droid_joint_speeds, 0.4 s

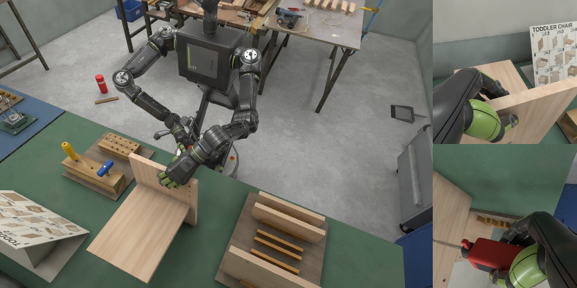R joints 73 17 -113 99 -39 -37 -44, 498 136 933, 67 61 42, 6 52 -85, 36, tips 15 20 125, 20 70 126, 4 70 125, -12 70 122, -27 69 109. L joints 69 19 -20 60 56 -75 24, 693 156 1088, 4 -61 -79, -100 2 -7, 11, tips 19 -34 124, 23 -59 125, 6 -59 125, -13 -59 121, -27 -58 110. Torso joints 413. Base. Camera 1030 462 1778, -60 -23 -77, -41 91 6

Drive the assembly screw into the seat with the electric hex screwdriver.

[0.01, 0.00, 0.01, -0.01, 0.00, 0.02, 0.01, 0.78, 0.000, 0.004, -0.003, 0.000, -0.005, -0.002, 0.001, -0.005, -0.001, 0.000, 0.000, 0.000, -0.001, 0.003, 0.001, 0.00, 0.00, 0.00, 0.00, 0.00, 0.00, 0.00, 1.00, 0.000, 0.000, 0.000, 0.000, 0.000, 0.000, 0.000, 0.000, 0.000, 0.000, 0.000, 0.000, 0.000, 0.000, 0.000, 0.000, 0.000, 0.000, 0.000]
